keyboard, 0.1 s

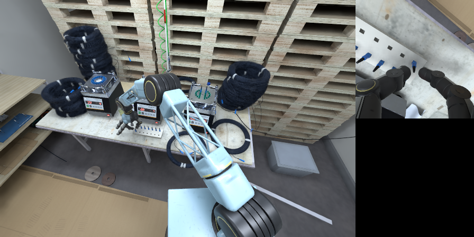R -343 907 682, 0 100 -1, -94 0 -33, 13, tips 0 -19 176, 30 122 159, 0 17 178, -30 124 157. Base. Head -2 50. Camera 989, 0 76 65, 100 0 0

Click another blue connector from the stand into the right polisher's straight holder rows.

> f3 x1
